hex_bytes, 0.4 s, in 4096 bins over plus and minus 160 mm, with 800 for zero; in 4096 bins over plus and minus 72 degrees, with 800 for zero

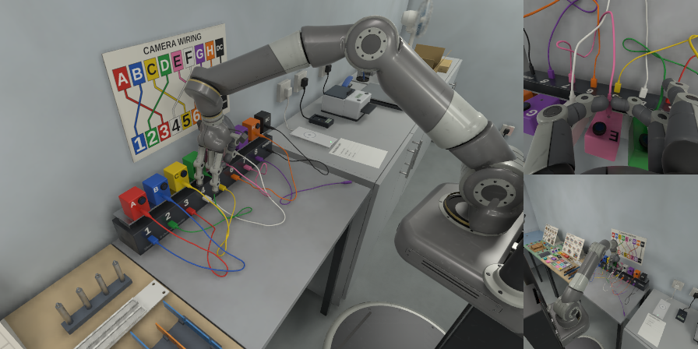R -112 562 802, 10 98 18, -51 21 -84, 2, tips 0 -15 159, 30 95 176, 0 10 161, -30 94 176. Base. Camera 1558, 0 60 80, 100 -1 0

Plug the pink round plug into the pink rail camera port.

7D17F77F5800800800FFF800800800800800800800800800800800800800800800
